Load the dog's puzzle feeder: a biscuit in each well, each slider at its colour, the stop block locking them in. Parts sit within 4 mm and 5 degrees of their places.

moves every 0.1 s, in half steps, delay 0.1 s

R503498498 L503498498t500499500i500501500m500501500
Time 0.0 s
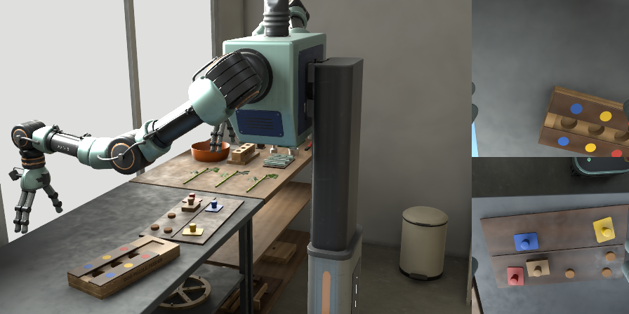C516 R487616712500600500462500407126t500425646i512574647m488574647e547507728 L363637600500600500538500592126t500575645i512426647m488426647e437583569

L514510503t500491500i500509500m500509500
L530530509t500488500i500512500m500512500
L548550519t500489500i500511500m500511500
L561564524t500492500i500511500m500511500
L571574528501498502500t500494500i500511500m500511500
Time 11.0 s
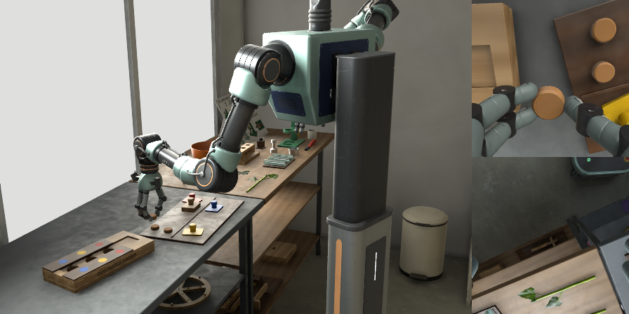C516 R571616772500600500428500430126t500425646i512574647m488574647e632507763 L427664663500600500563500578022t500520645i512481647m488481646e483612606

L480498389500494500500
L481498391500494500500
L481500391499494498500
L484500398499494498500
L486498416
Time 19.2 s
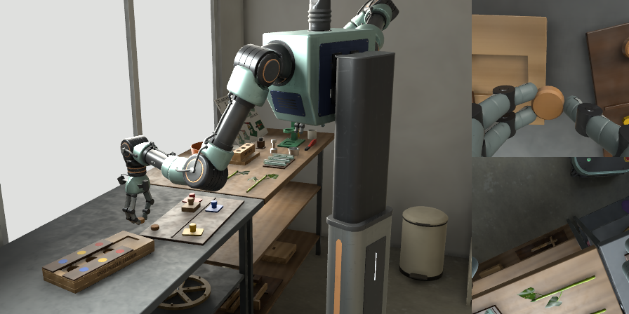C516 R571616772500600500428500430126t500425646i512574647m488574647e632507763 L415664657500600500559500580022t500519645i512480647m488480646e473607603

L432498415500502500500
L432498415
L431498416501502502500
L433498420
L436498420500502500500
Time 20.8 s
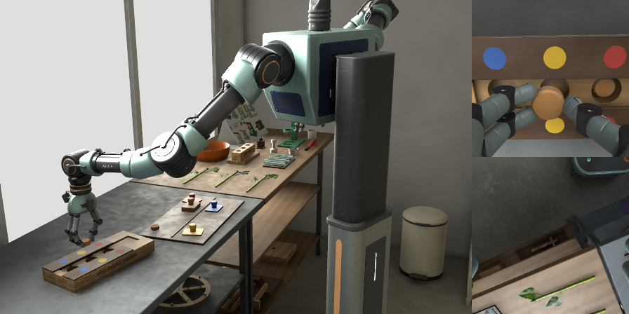C516 R570616772500600500428500430126t500425646i512574647m488574647e632507763 L386664622500600500562500578022t500519645i512480647m488480646e458592591

hold
B501504504
B504514513
B506524522
B507525522
B504515514
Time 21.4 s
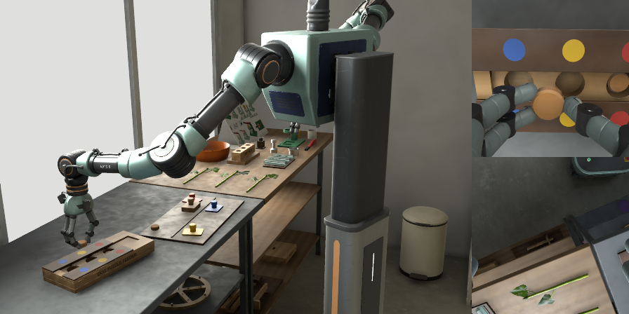C516 R560616769500600499431499427126t500425646i512574647m488574647e618507762 L382663611499600499559501581022t500519645i512480647m488480646e454592582

hold
hold
hold
hold
hold
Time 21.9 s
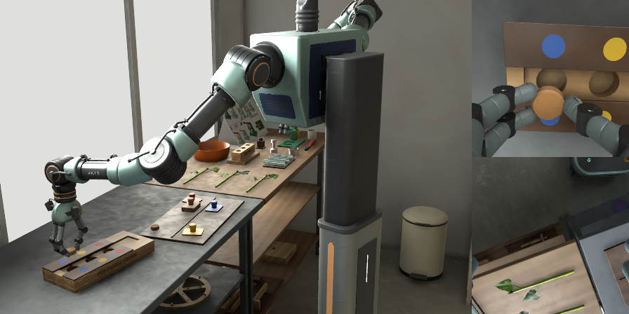C516 R557616768500600499432499426126t500425646i512574647m488574647e618508762 L381663608499600500558501582022t500519645i512480647m488480646e454592580

hold
hold
L502498499
L508492502500500500500
hold
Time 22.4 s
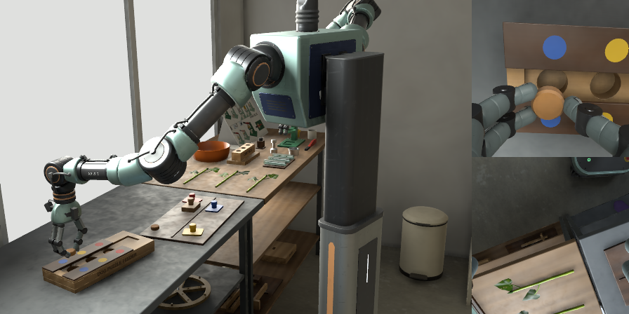C516 R554616767501600500432500426126t500425646i512574647m488574647e617507762 L379664607500600500557500582022t500519645i512480647m488480646e454592580

L503504501
L499520498
L497534499
L500542500
L502540499
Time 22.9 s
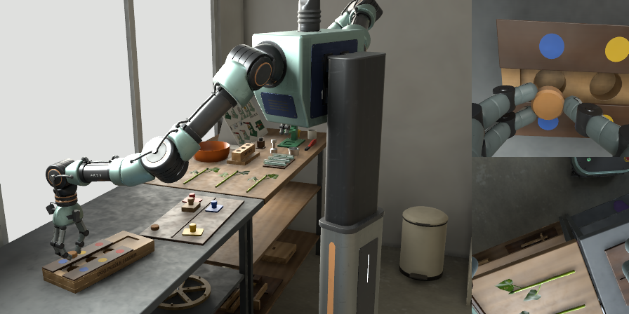C516 R555616767500600500432500426126t500425646i512574647m488574647e617507762 L379669607500600500557500582022t500519645i512480647m488480646e453593584

L503530501
L503516501t500496499i500504499m500504499
L504508499t500499500i500501500m500501500
Lt500501500i500499500m500499500
Lt500502500i500497500m500497500
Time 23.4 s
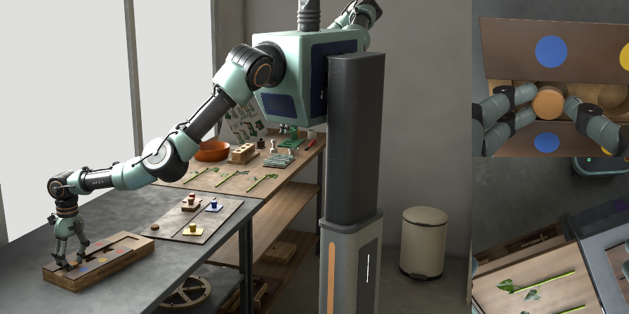C516 R555616767500600500432500426126t500425646i512574647m488574647e617507762 L379675607500600500557500582024t500521646i512480647m488480647e453594587

Lt500503500i500496500m500496500
hold
Lt500502500m500499500
hold
Lt500501500
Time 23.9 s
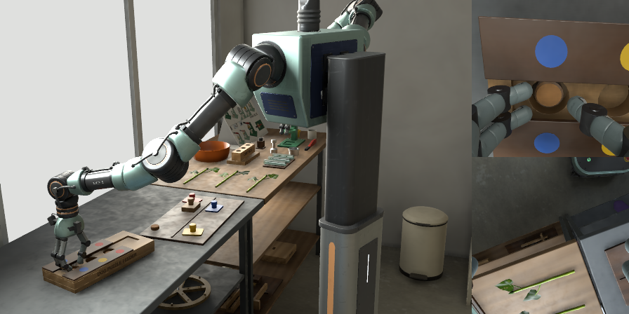C516 R555616767500600500432500426126t500425646i512574647m488574647e617507762 L379675607500600500557500582031t500525646i512476647m488476647e453594587

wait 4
L499496498
hold
L501498497
hold
L502498499
L502494499t500503500i500498500m500497500
L504472502i500497500
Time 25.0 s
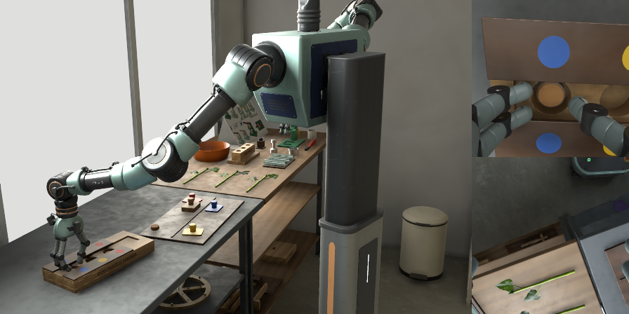C516 R555616767500600500432500426126t500425646i512574647m488574647e617507762 L379675607500600500557500582032t500525646i512475647m488476647e453594587

L508448509500504500500t500503500
L524444537500520500500
L541454569500538500500
L555474591500548500500
L556486597500550500500
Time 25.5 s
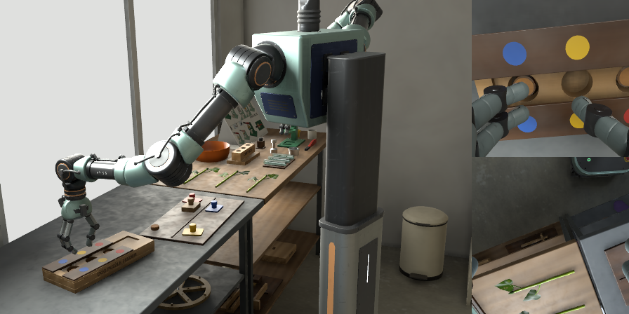C516 R555616767500600500432500426126t500425646i512574647m488574647e617507762 L386664620499600500575501567038t500528646i512473647m488473647e457597584

L556494600502550499500
L554498596500550500500
L558500599500552500500
L558498599500552500500
L556498597500550500500
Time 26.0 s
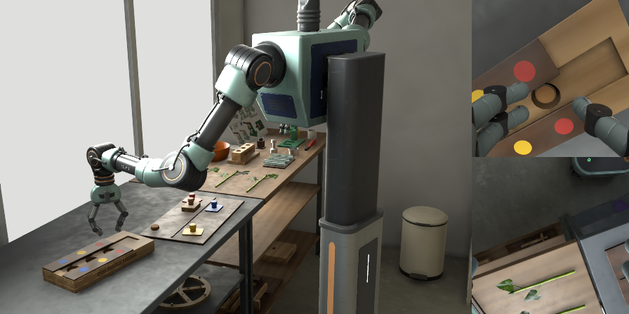C516 R555616767500600500432500426126t500425646i512574647m488574647e617507762 L399664644499600500596501529038t500528646i512473647m488473647e464605595

L555498595500548500500
L555498595502550499500
L553498595500550500500
L554502594500550500500
L555506595500550500500
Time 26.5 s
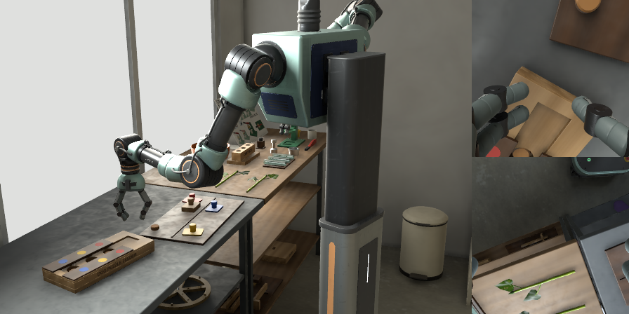C516 R555616767500600500432500426126t500425646i512574647m488574647e617507762 L414664670499600500599501484038t500528646i512473647m488473647e474610616

L553522592500550500500
L548536584500548500500
L533546555500538500500
L516548528502526499500
L504534507503514501500
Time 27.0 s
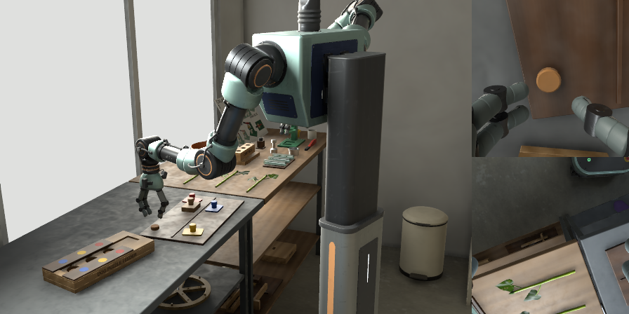C516 R556616768500600500432500426126t500425646i512574647m488574647e617507762 L426674691500600499583499444038t500528646i512473647m488473647e483609635

L502510499
hold
hold
L501514497
L499530496499498498500t500495500i500505500m500504500
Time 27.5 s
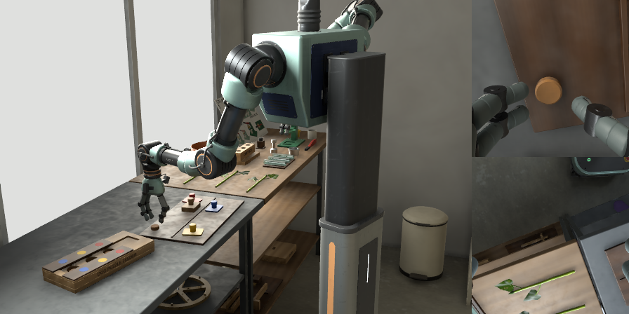C516 R555616767500600500432500426126t500425646i512574647m488574647e617507762 L426676691499600500582501443038t500528646i512473647m488473647e483609635

L498536497i500506500m500505500
L498530497t500494500i500506500m500505500
L501516497t500494500i500506500m500505500
Lt500494500i500506500m500505500
L502500496t500499500i500501500m500505500
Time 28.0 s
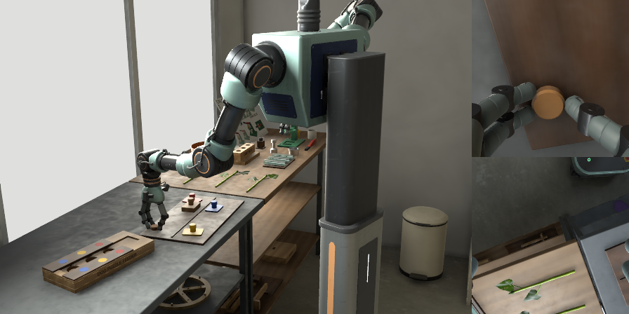C516 R555616767500600500432500426126t500425646i512574647m488574647e617507762 L426683691500600500582500443024t500521646i512480647m488479647e481608636

L502500496t500497499i500503499m500502499
Lt500494498i500505498m500503499
Lt500490497i500508498m500505498
Li500508498m500506498
Lt500490497m500507498
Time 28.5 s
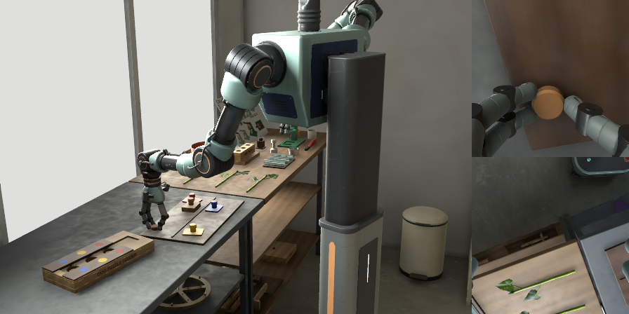C516 R555616767500600500432500426126t500425646i512574647m488574647e617507762 L426683691500600500582500443022t500520646i512481647m488480647e481608636

L501486497
L499460496500502500500
L493434486501516502500
L484420465500536500500
L470426440500552500500
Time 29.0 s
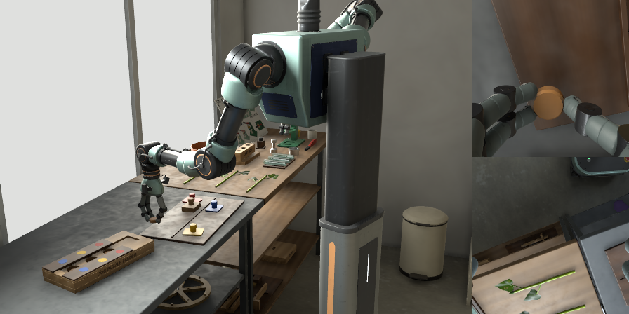C516 R555616768500600500432500426126t500425646i512574647m488574647e617507762 L425673689500600500578500437022t500520646i512481647m488480647e483609635

L459448419500558500500
L451472408500558500500
L451488403499556498500
L450494401499558498500
L451498403500558500500
